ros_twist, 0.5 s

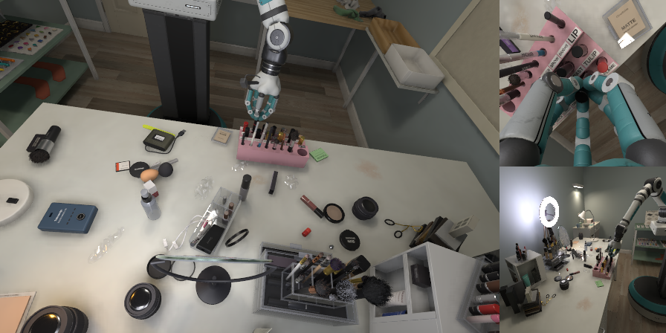R 501 418 125, 27 -9 -96, -93 24 -29, 12, tips 0 -12 146, 12 -3 146, 9 12 147, -9 13 146, -13 -4 146. Base. Camera 1131 346 661, -60 8 -80, -5 99 14

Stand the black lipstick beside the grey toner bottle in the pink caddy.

twist: {linear: {x: 0.001, y: 0.000, z: -0.035}, angular: {x: 0.00, y: 0.05, z: -0.02}}
gripper: {position: 0.000}
thumb: {thumb_x: 0.000, thumb_y: 0.000, thumb_z: 0.000}
index: {index_x: 0.000, index_y: 0.000, index_z: 0.000}
middle: {middle_x: 0.000, middle_y: 0.000, middle_z: 0.000}
ring: {ring_x: 0.000, ring_y: 0.000, ring_z: 0.000}
little: {little_x: 0.000, little_y: 0.000, little_z: 0.000}
cmd_vel: {linear: {x: 0.000, y: 0.000}, angular: {z: 0.000}}
